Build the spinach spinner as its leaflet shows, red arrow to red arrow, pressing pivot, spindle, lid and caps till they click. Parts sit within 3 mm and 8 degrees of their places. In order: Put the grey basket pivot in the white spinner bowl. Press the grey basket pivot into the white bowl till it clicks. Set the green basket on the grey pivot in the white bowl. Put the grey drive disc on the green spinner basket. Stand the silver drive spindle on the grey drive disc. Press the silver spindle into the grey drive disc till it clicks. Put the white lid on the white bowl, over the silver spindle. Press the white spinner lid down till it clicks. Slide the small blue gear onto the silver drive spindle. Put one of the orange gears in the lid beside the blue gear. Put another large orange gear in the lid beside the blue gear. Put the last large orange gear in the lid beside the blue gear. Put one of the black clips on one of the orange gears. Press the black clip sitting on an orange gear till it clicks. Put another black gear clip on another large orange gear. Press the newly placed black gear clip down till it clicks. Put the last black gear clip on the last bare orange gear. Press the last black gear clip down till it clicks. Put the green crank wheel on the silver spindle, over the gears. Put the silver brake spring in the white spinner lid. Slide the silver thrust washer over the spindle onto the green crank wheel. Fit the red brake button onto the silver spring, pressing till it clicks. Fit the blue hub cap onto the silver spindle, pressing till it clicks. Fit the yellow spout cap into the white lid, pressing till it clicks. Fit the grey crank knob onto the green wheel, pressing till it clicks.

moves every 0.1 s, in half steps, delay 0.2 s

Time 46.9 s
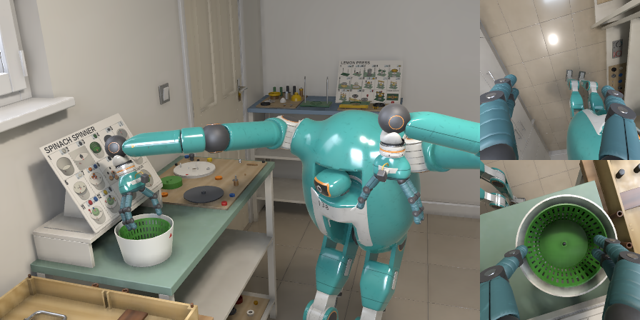C519 R422661595532592477445498417102t500440645i512559647m488558647e476608616 L586636529500600500420500560126t500575645i512426647m488426647e658599525

R534494598508498508500t500507500i500488498m500489499e533466480
R533500600508498508500i500488492m500489493e527480483
R533506600509498508500t500502499i500487487m500488489e522488485
R532510601509498508500t500505495i500488487m500488486e515492491
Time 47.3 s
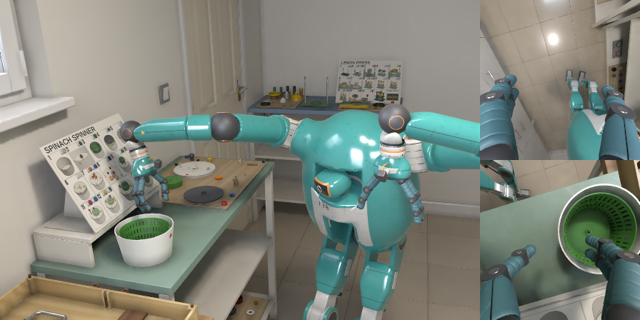C519 R428657614526594481445498416075t500453646i512545645m488546646e484599611 L586636529500600500420500560126t500575645i512426647m488426647e658599525

R535514600509498508500t500508491i500489491m500489490
R534516598508498508500t500510488i500490496m500490494
R534522598508498508500t500511489i500494499m500490498
R534522596509498508500t500509493i500495500m500494500
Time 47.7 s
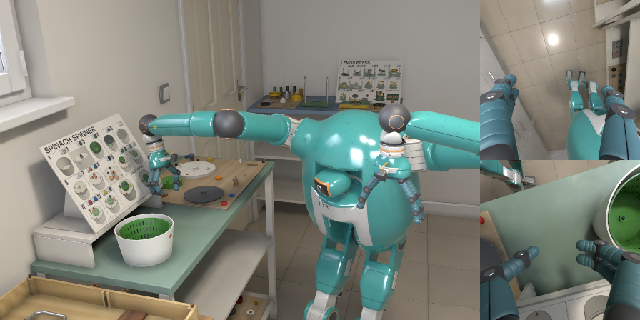C519 R435660636520597485446498416052t500461639i512528631m488530632e487596609 L586636529500600500420500560126t500575645i512426647m488426647e658599525

R536524597509500508500t500506496i500495500m500495500e490502507
R537526595508500508500t500505499i500495500m500496500e483500514
R538528593508498508500t500505500e476506520
R536530592508498508500t500507500e473510521
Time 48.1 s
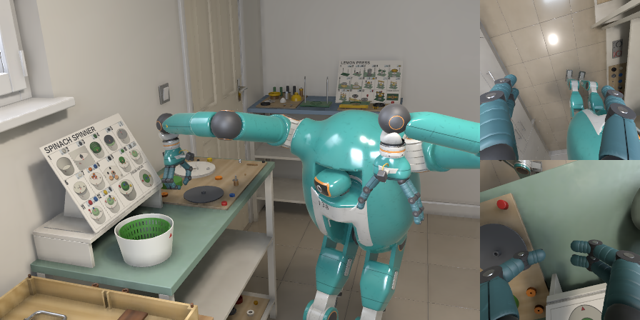C519 R442665657513599490447499415033t500472629i512522631m488522631e486597610 L586636529500600500420500560126t500575645i512426647m488426647e658599525

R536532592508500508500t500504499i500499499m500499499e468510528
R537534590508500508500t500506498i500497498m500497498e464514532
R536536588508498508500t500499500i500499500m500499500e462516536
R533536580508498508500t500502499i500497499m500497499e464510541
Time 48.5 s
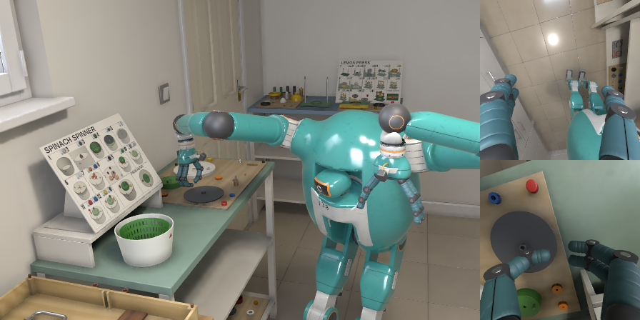C519 R449671675507600494448499415025t500478629i512519630m488519631e480598615 L586636529500600500420500560126t500575645i512426647m488426647e658599525

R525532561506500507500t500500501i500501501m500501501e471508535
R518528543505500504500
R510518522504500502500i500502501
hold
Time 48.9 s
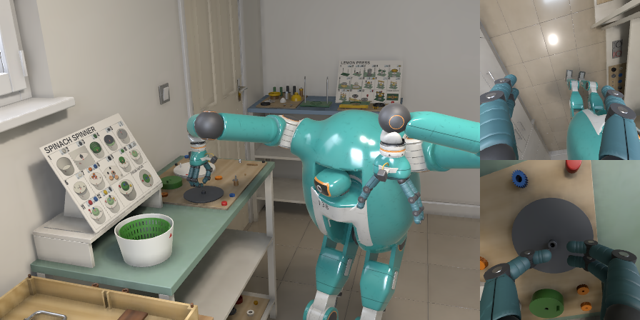C519 R456680693501600498448499414021t500480629i512517630m488518630e472600624 L586636529500600500420500560126t500575645i512426647m488426647e658599525

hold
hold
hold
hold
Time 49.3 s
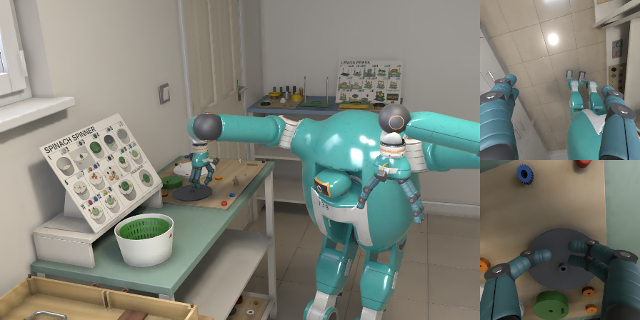C519 R456681695500600499448500414022t500479629i512519630m488519630e470602626 L586636529500600500420500560126t500575645i512426647m488426647e658599525

R483498508
R469496517
R459498524
R454498526
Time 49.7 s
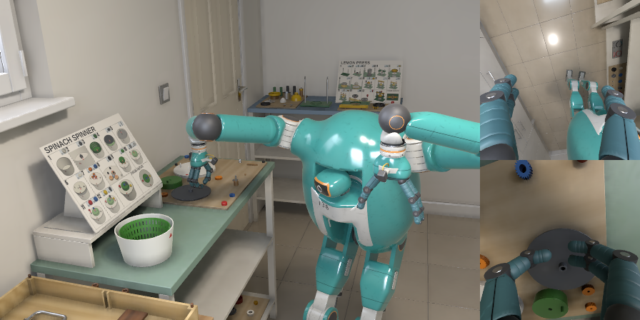C519 R454681696500600500448500414022t500479629i512519630m488519630e470602626 L586636529500600500420500560126t500575645i512426647m488426647e658599525

R457500523
R467502516
R483502510
hold
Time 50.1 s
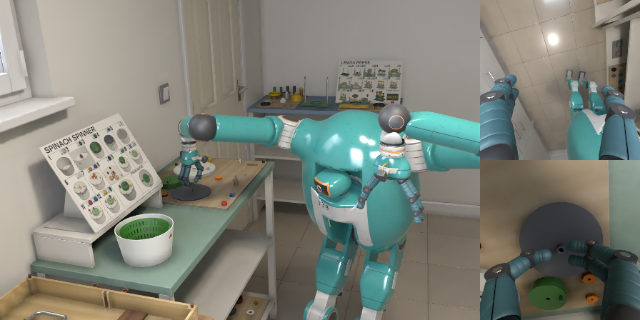C519 R446680700501600499448500414022t500479629i512519630m488519630e466604632 L586636529500600500420500560126t500575645i512426647m488426647e658599525

R500500500
hold
R500504500
R498518499
R498534499
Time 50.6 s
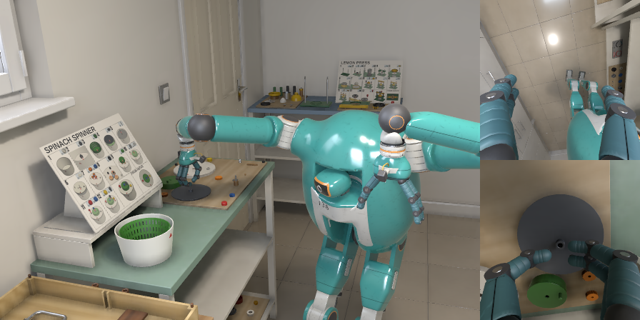C519 R444681702501600500448500414022t500479629i512519630m488519630e465604634 L586636529500600500420500560126t500575645i512426647m488426647e658599525

R498538499
R500534500
R500520500
hold
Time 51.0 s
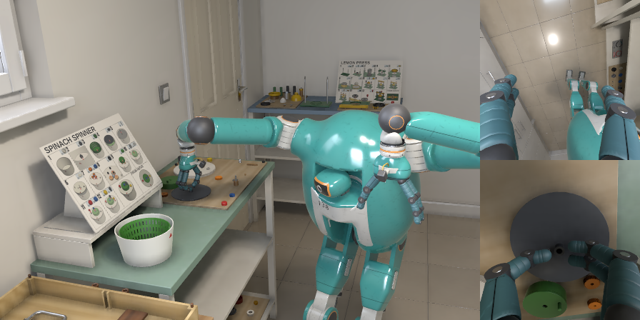C519 R443687701501600499448500414022t500479629i512519630m488519630e464607634 L586636529500600500420500560126t500575645i512426647m488426647e658599525

R500500500
Rt500505500i500496500m500496500
Rt500506500i500495500m500495500
hold
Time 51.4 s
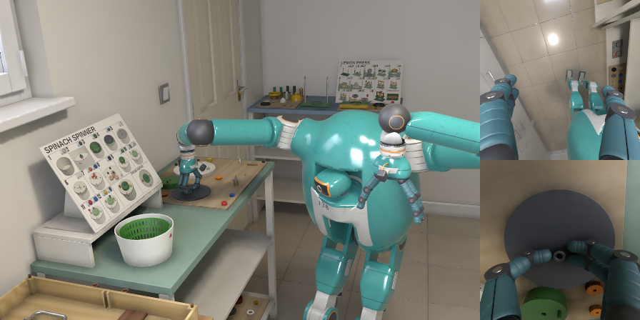C519 R443689701500600499448500414022t500479629i512519630m488519630e464608635 L586636529500600500420500560126t500575645i512426647m488426647e658599525

Rt500499500i500495500m500495500
Ri500495500m500495500
Ri500495500m500495500
Ri500495500m500501500
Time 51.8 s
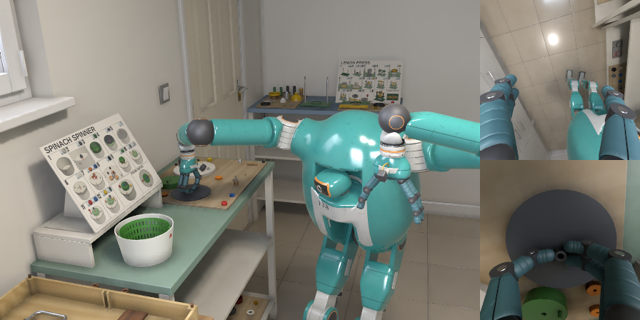C519 R443689702500600499448500414013t500483629i512513630m488513631e464608635 L586636529500600500420500560126t500575645i512426647m488426647e658599525

Ri500495500
Ri500495500
Rt500504499i500499499m500497499
Rt500506498i500498498m500494498
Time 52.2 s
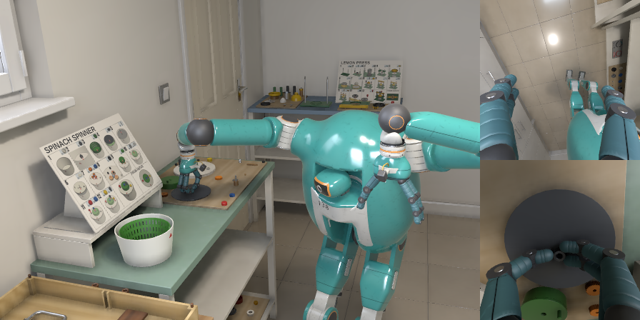C519 R443689701500600499448500414011t500482629i512508631m488512631e464608635 L586636529500600500420500560126t500575645i512426647m488426647e658599525

Rt500506497
Rt500505497m500495498
Rt500506497i500497498m500494497
Rt500507497i500496498m500493497
hold
Rt500508496i500496498m500491496
R500498500t500506497i500497498m500493497
R500490500t500502499i500499499m500498499
R500480500t500499500i500501500m500501500
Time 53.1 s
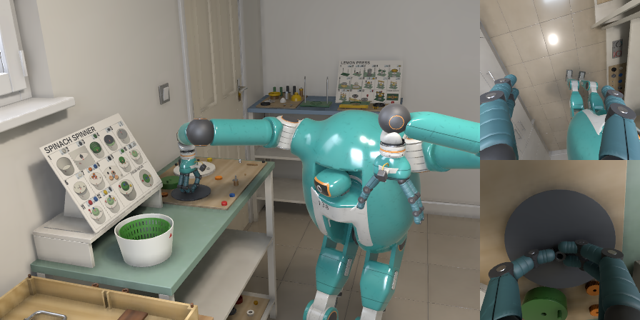C519 R443689701500600499448500414007t500485629i512506630m488511631e464608635 L586636529500600500420500560126t500575645i512426647m488426647e658599525

R502474501t500497500i500502500m500502500
R502474501t500496500i500504500m500504500
R500474500t500495500i500505500m500505500
R500476500i500510500m500505499
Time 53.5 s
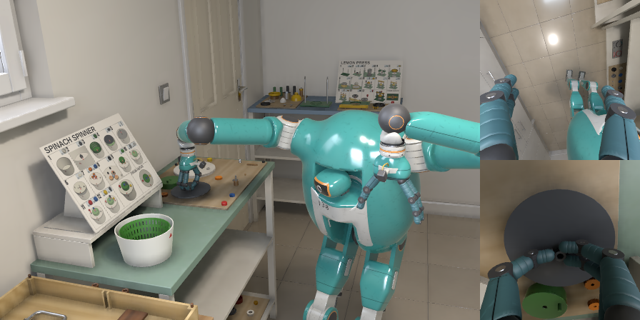C519 R443686702500600499448500414009t500484629i512507630m488512631e464607634 L586636529500600500420500560126t500575645i512426647m488426647e658599525

R502484501t500499500
Ri500507501m500502500
hold
hold
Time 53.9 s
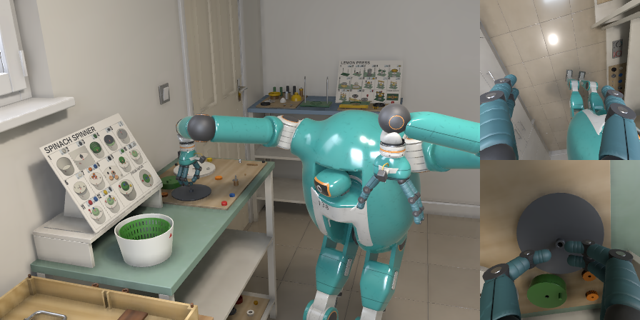C519 R444681702500600500448500414021t500479629i512515630m488518630e465605634 L586636529500600500420500560126t500575645i512426647m488426647e658599525

R498520499
R498538499
R500542500
R500536500
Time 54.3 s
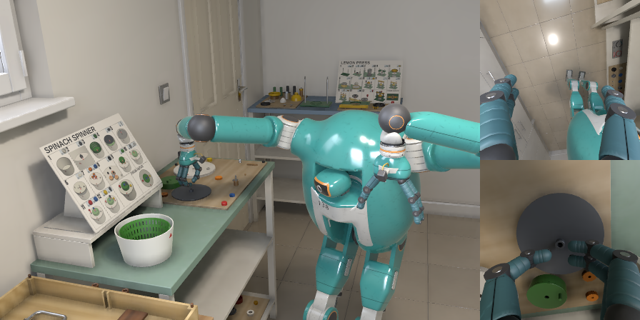C519 R443682702500600500448500414022t500480629i512519631m488519631e465605634 L586636529500600500420500560126t500575645i512426647m488426647e658599525

R500522500
hold
hold
hold
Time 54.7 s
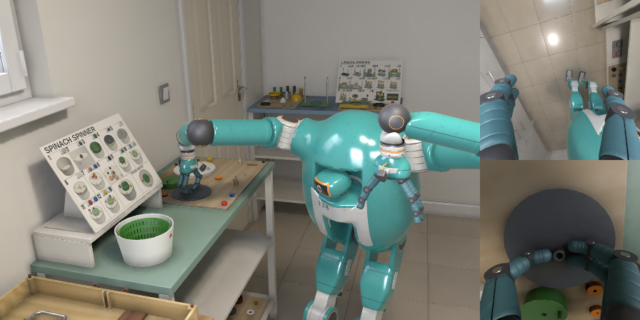C519 R443689701500600499448500414022t500480629i512519630m488518630e464609635 L586636529500600500420500560126t500575645i512426647m488426647e658599525

R500504500497500503500m500501501
R500506500491500505500t500506501i500497501m500497501
Rt500506501i500496501m500496501
R501506498497500501500i500495500m500495500
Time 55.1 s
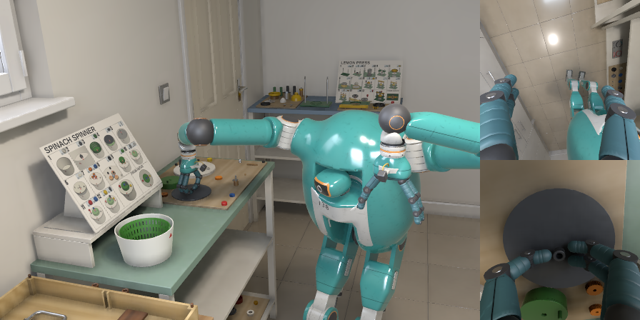C519 R443689701499600498448497414022t500480629i512519630m488518630e464608635 L586636529500600500420500560126t500575645i512426647m488426647e658599525

Rt500498501i500495500m500495500
Ri500495500m500495500
Ri500495500m500495500
Ri500496500m500495500
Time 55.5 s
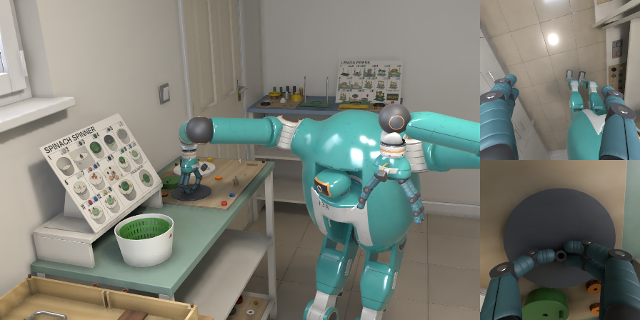C519 R443689702498600496448495415012t500484628i512513630m488513630e463607637 L586636529500600500420500560126t500575645i512426647m488426647e658599525

Ri500496500m500500501
Ri500496500m500501500
Rt500501501i500501500m500499500
Rt500504499i500499499m500497498
Rt500507498i500496498m500494497
Rt500508496i500494497m500492496
hold
Rt500508497i500494497m500491496
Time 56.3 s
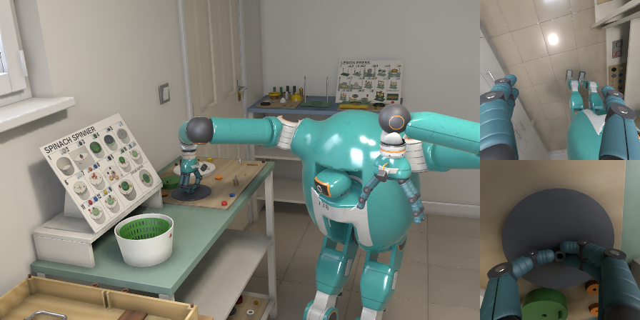C519 R443690702498600496448495415008t500484628i512508630m488510630e463607637 L586636529500600500420500560126t500575645i512426647m488426647e658599525

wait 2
R502490495
R506472487
R510452472500498500500
R518442453500496500500
R523440433
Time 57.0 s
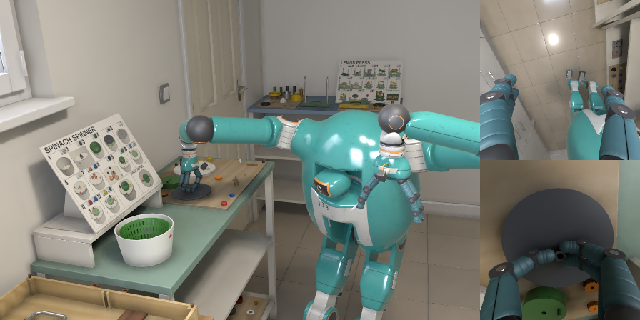C519 R444687700498600495448495415007t500485629i512508630m488510631e464606635 L586636529500600500420500560126t500575645i512426647m488426647e658599525

R524444421498498499500e558460434
R519452412498496499500
R512456407500496500500
R502462405500496500500
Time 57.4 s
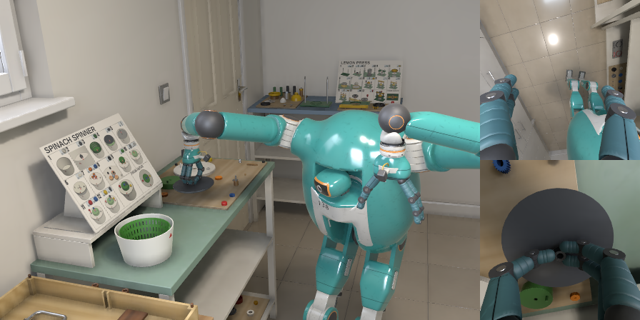C519 R448674687497600495450495413007t500485629i512508630m488510631e474598622 L586636529500600500420500560126t500575645i512426647m488426647e658599525

R492468403
R482474402498498499500
R474476401498496499500
R466482402498496499500e546502470
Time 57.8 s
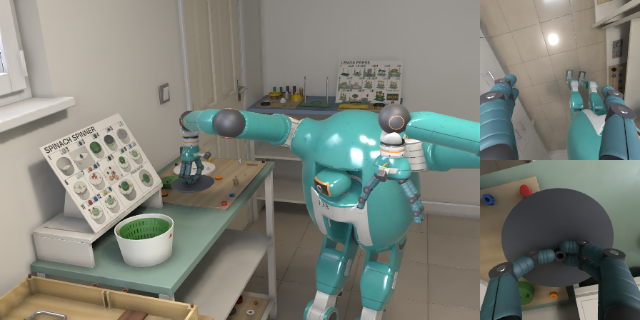C519 R450666666497600496452495412007t500485629i512508630m488510631e490595607 L586636529500600500420500560126t500575645i512426647m488426647e658599525

R461486404m500490494e536504477
R459488405497496501500e525510483
R456490406e519510487
R454494406499496502500e508512492
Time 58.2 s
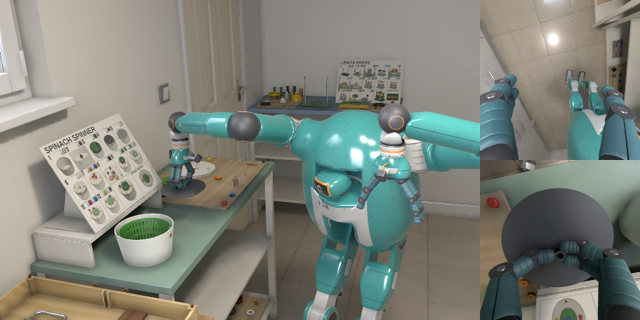C519 R443662645498600496454495411007t500485629i512508630m488510631e500596600 L586636529500600500420500560126t500575645i512426647m488426647e658599525

R454494406499496502500e500514496
R456496406497496501500e494510499
R457498405
R459498405497498501500
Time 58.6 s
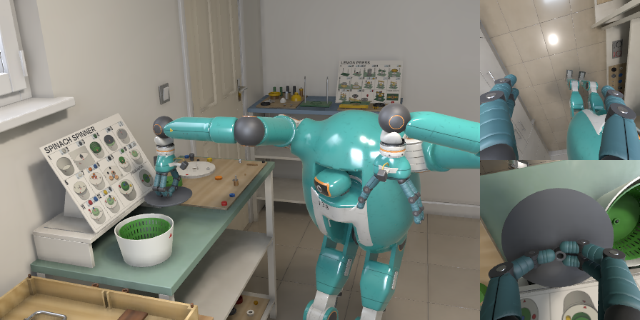C519 R434660624498600496457495410007t500485629i512508630m488510631e503599598 L586636529500600500420500560126t500575645i512426647m488426647e658599525

R461500404499496502500
R466510409499496502500
R473520418497496501500
R481528444
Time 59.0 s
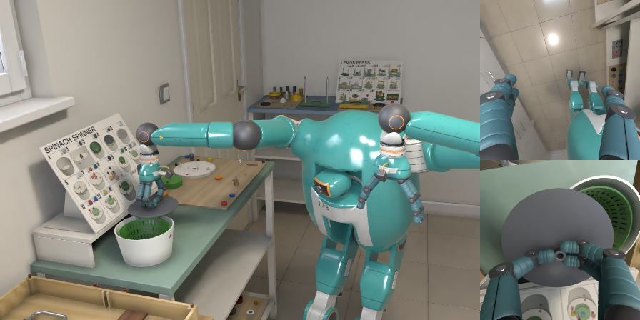C519 R425660603498600496459495409007t500485629i512508630m488510631e499603598 L586636529500600500420500560126t500575645i512426647m488426647e658599525

R489532469
R495522487
hold
hold
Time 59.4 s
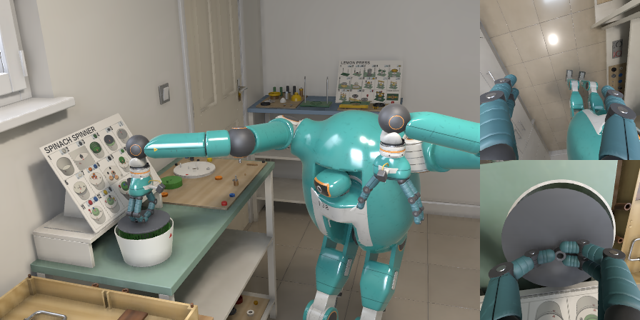C519 R421664591498600495461495408007t500485629i512508630m488510631e495608599 L586636529500600500420500560126t500575645i512426647m488426647e658599525

hold
R502502501501500503500
R502506501504500506500
R500508500
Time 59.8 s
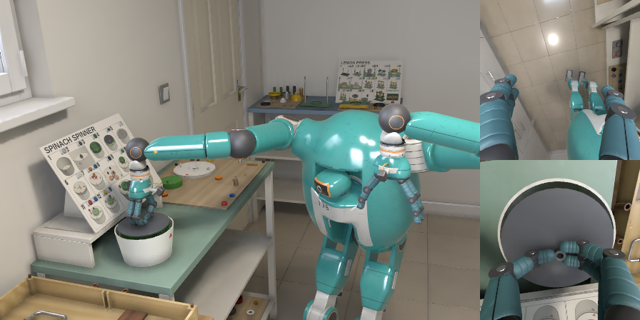C519 R420666590498600495461494408007t500485629i512508630m488510631e495609599 L586636529500600500420500560126t500575645i512426647m488426647e658599525

R500510500
R500512500
R500514500
R500510500
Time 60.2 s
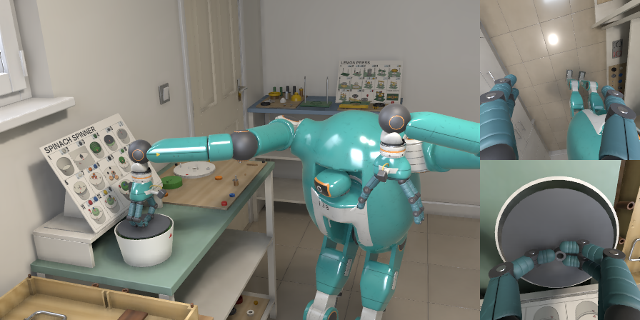C519 R421668590495600496461495408007t500485629i512508630m488510631e497610598 L586636529500600500420500560126t500575645i512426647m488426647e658599525

hold
R500502500i500495498m500489493
hold
hold
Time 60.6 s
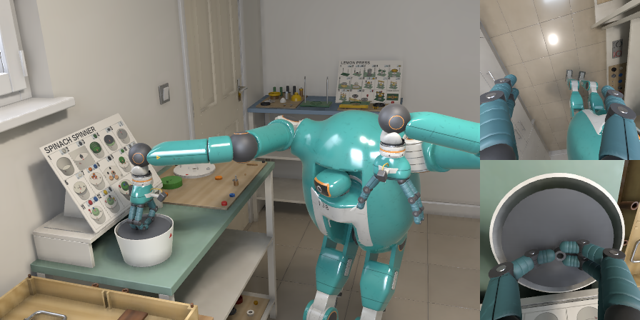C519 R421670590495600496461495408007t500485629i512508630m488510631e497611598 L586636529500600500420500560126t500575645i512426647m488426647e658599525

hold
Rt500504499i500497499m500494497
Rt500500499i500499500m500499500
Rt500498500i500502500m500502500
Rt500497500i500503500m500503500
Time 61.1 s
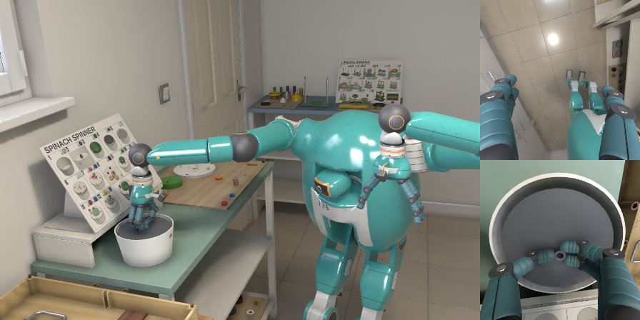C519 R421670590496600496461495408007t500485629i512508630m488510631e497611598 L586636529500600500420500560126t500575645i512426647m488426647e658599525

Rt500496500i500504500m500504500
hold
Rt500500499
Rt500502500i500504500m500503499
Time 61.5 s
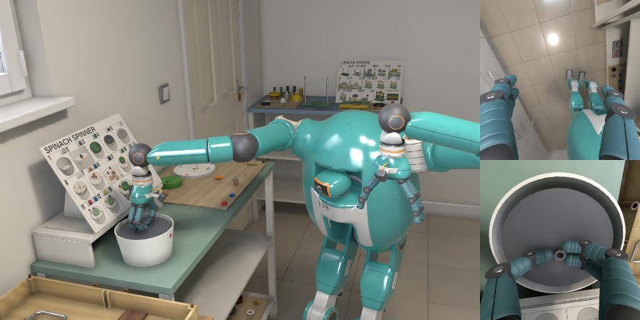C519 R421670590495600496461495408014t500481629i512511631m488513632e497611598 L586636529500600500420500560126t500575645i512426647m488426647e658599525

Rm500502499
Ri500503500
R500496500t500501501
R500492500
R500490500
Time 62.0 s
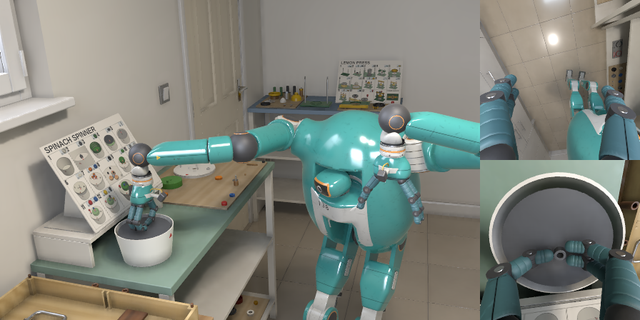C519 R421670590495600496461495408016t500482629i512515631m488516631e497611598 L586636529500600500420500560126t500575645i512426647m488426647e658599525

hold
hold
hold
R508484512
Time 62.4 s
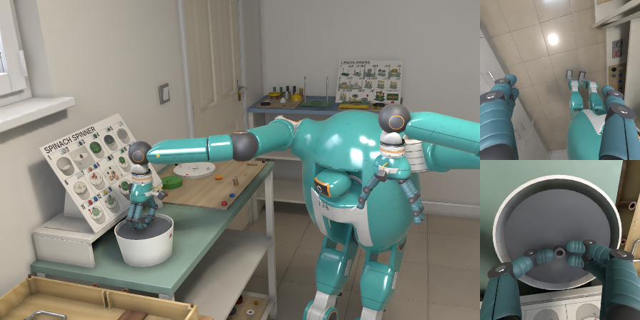C519 R421669590495600496461495408016t500483630i512516631m488516631e497610598 L586636529500600500420500560126t500575645i512426647m488426647e658599525

R516470529i500499500m500499500
R527470553503500499500t500503499i500498499m500498499
R540480574t500501500i500499500m500499500e530472491
R545488587t500502499i500498499m500498499
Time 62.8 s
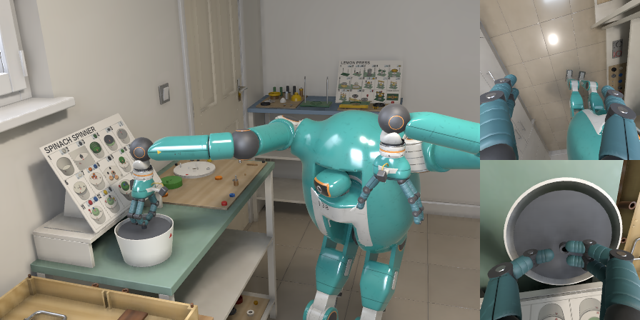C519 R422666593495600496461495408016t500483630i512516631m488516631e499608597 L586636529500600500420500560126t500575645i512426647m488426647e658599525

R547494593501500498500t500500501i500500501m500499500
R548502595i500500501
R549502593503500497500i500501500
R548502595e506486501
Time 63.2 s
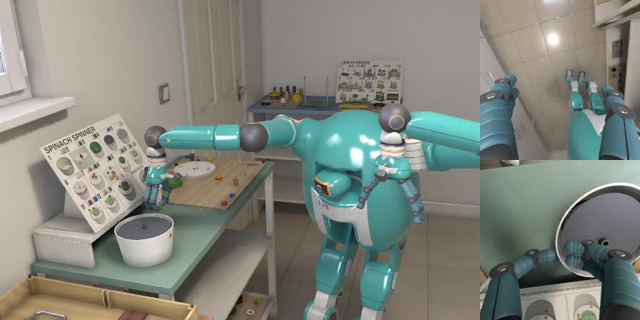C519 R431663611496600497461495408012t500485629i512514630m488514630e505603595 L586636529500600500420500560126t500575645i512426647m488426647e658599525

R548504595t500500499e498482505
R548506595502500496500e490484509
R548506595503500497500e484486511
R549508593e478488515
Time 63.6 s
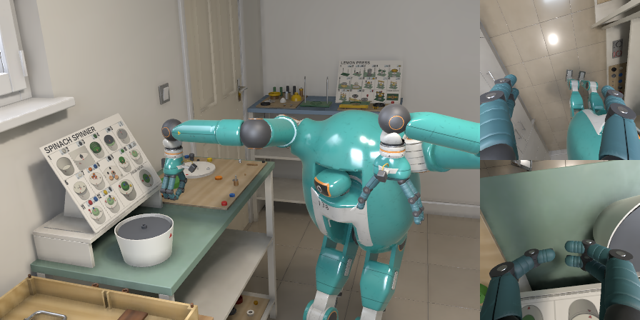C519 R442663631496600497461496408013t500485630i512515630m488514630e507600596 L586636529500600500420500560126t500575645i512426647m488426647e658599525

R549512593e470490518
R546512594503500497500e461488524
R546514594e454488530
R549512593
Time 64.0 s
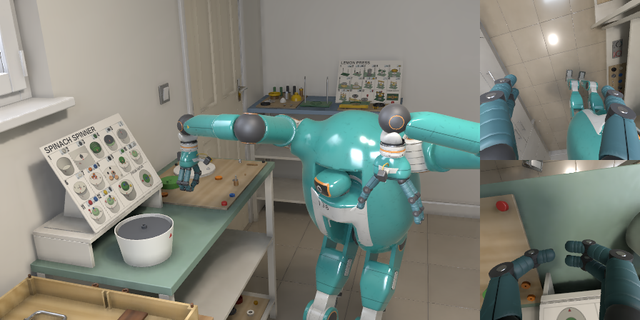C519 R452665652497600497461496408013t500485629i512515630m488514630e502597599 L586636529500600500420500560126t500575645i512426647m488426647e658599525

R549512592502500496500
R549512592
R549512592
R551514592503500499500e436486570
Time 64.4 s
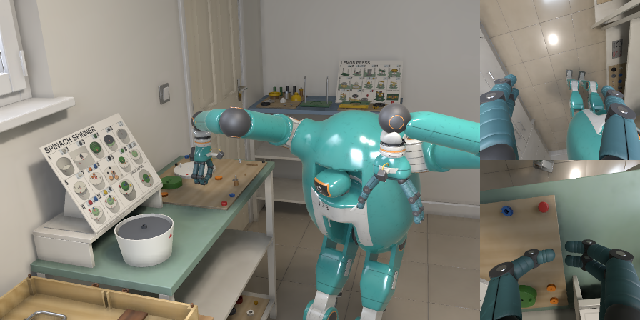C519 R462668673498600498461497408013t500485629i512515630m488514630e491594607 L586636529500600500420500560126t500575645i512426647m488426647e658599525

R551514592503500497500
R549514592
R548516591
R547520586501500498500
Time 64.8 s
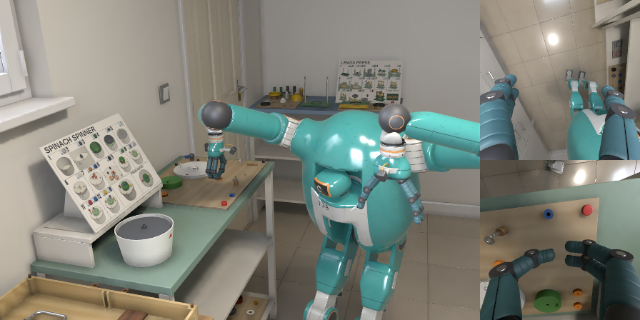C519 R471670690499600498461498408013t500485629i512515630m488514630e477591623 L586636529500600500420500560126t500575645i512426647m488426647e658599525

R543520580502500496500
R535520564
R526518546
R514510523
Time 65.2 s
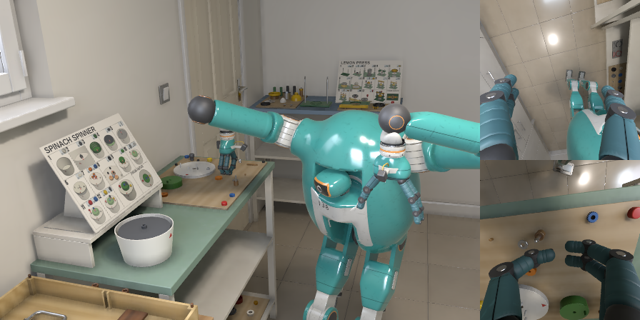C519 R483675712500600499461499408013t500485629i512515630m488514630e465592645 L586636529500600500420500560126t500575645i512426647m488426647e658599525

R503502508
R500500500
hold
R500504500
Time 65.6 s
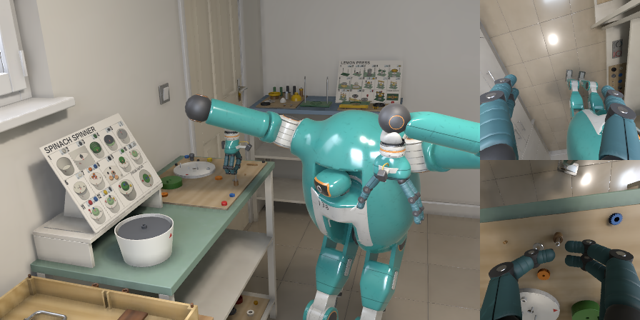C519 R486677718500600499461499408013t500485629i512515630m488514630e462593654 L586636529500600500420500560126t500575645i512426647m488426647e658599525

R499520502
R498536504
R499542502
R500536500
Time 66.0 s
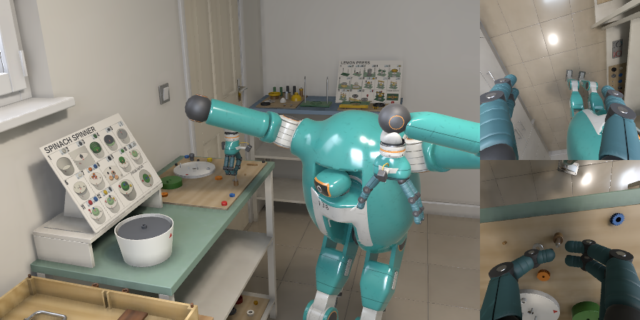C519 R486678718500600499461500408013t500485629i512515630m488514630e462593654 L586636529500600500420500560126t500575645i512426647m488426647e658599525

R500520500
R500506500
hold
Rt500504500i500496500m500496500
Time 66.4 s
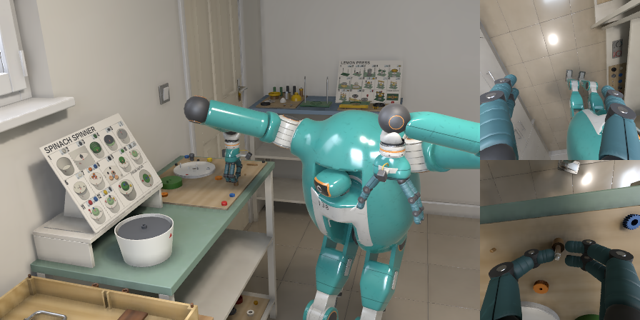C519 R486686719500600499461500408013t500485629i512515630m488514630e461595658 L586636529500600500420500560126t500575645i512426647m488426647e658599525

Rt500505500i500495500m500495500
Rm500495500
Rt500499500i500495500m500495500
Ri500495500m500495500
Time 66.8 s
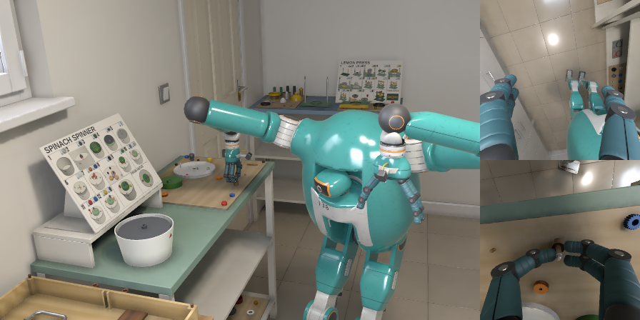C519 R486686719500600500461500408008t500487629i512512630m488511631e461595658 L586636529500600500420500560126t500575645i512426647m488426647e658599525

Ri500495500m500495500
Rt500501500i500500499m500500499
Rt500504499i500499499m500499499
Rt500505498m500499499
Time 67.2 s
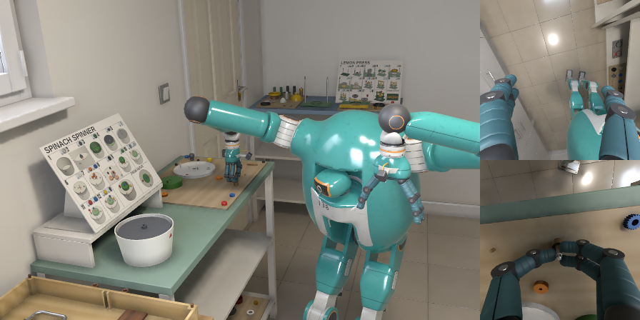C519 R486686719500600499461500408003t500486629i512507631m488506631e461595658 L586636529500600500420500560126t500575645i512426647m488426647e658599525

Rt500503498
Rt500502499i500497499
Rm500499500
hold
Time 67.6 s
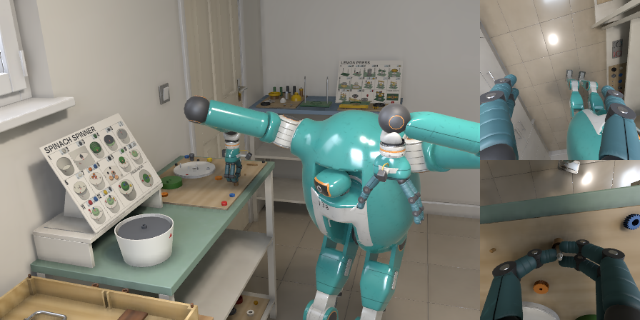C519 R486686719500600499461500408000t500489629i512507630m488505629e461595658 L586636529500600500420500560126t500575645i512426647m488426647e658599525

Rt500503499
hold
R500498500
R498482499
R496462494
R486452472t500502499
R470452448
